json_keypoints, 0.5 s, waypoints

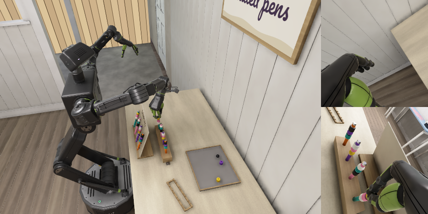R 459 -121 152, 1 0 -100, -66 -75 -1, 0, tips 15 38 124, 22 45 124, 7 57 126, -10 43 56, -22 42 51. L 339 432 347, 0 0 -100, -99 -10 0, 96, tips 15 12 123, 21 -106 124, 4 -106 125, -13 -107 122, -28 -104 102. Base. Camera 311 -1145 1035, 12 78 -62, 98 -19 -5
{"right": {"points": [457.3, -120.7, 272.3, 465.4, -113.5, 152.3, 452.2, -128.6, 152.2], "thumb": [14.7, 37.5, 124.0], "index": [22.2, 45.2, 123.8], "middle": [7.1, 57.4, 125.7], "ring": [-10.1, 43.3, 55.6], "little": [-21.9, 41.8, 50.6]}, "left": {"points": [338.7, 431.8, 467.3, 281.2, 426.0, 347.2, 396.6, 437.7, 347.3], "thumb": [15.0, 12.0, 123.1], "index": [21.1, -105.7, 124.2], "middle": [4.0, -106.2, 125.3], "ring": [-12.5, -106.9, 121.5], "little": [-28.1, -104.4, 102.2]}, "base": [0.0, 0.0, 0.000]}

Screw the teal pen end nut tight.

{"right": {"points": [457.6, -120.5, 272.3, 468.7, -122.7, 152.4, 448.9, -119.4, 152.2], "thumb": [16.5, 52.7, 119.0], "index": [22.1, 43.1, 122.8], "middle": [5.5, 45.9, 121.6], "ring": [-10.4, 42.8, 55.7], "little": [-21.3, 41.2, 51.1]}, "left": {"points": [338.2, 431.8, 467.4, 280.8, 426.0, 347.3, 396.2, 437.8, 347.5], "thumb": [15.0, 11.9, 123.1]}, "base": [0.0, -0.1, 0.000]}
